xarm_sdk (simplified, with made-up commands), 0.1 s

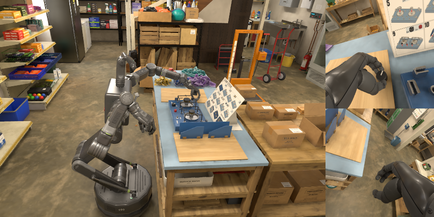R 203 -464 243, 0 0 -100, 94 -34 0, 26, tips 15 26 125, 24 67 125, 6 68 125, -10 40 66, -21 39 60. L 669 340 30, 8 -34 -94, -97 -22 0, 23, tips 15 -29 123, 24 -67 125, 5 -67 124, -10 -40 62, -21 -39 56. Base. Camera 185 -1485 962, 9 87 -49, 100 -8 3
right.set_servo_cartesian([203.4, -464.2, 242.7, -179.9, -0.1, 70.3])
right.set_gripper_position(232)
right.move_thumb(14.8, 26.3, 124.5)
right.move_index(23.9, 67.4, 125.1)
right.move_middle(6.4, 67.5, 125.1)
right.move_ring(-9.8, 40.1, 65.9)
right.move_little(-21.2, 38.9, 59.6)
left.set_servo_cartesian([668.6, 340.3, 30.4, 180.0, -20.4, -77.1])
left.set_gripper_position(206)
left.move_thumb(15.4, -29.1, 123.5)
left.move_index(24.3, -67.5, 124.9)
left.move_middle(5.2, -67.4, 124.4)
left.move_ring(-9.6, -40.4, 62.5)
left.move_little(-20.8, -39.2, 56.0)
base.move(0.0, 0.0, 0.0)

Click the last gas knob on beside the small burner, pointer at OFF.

right.set_servo_cartesian([203.6, -464.0, 242.8, -180.0, -0.1, 70.3])
right.set_gripper_position(230)
right.move_thumb(14.8, 26.3, 124.1)
right.move_index(23.1, 66.9, 125.0)
right.move_middle(6.4, 67.6, 124.9)
right.move_little(-21.3, 39.3, 59.3)
left.set_servo_cartesian([669.1, 340.7, 32.0, 179.9, -20.4, -77.0])
left.set_gripper_position(77)
left.move_thumb(18.4, -61.8, 109.6)
left.move_index(21.7, -48.7, 118.9)
left.move_middle(5.9, -50.5, 117.4)
left.move_ring(-9.6, -40.4, 60.1)
left.move_little(-20.8, -39.2, 54.0)
base.move(0.0, 0.2, 0.0)
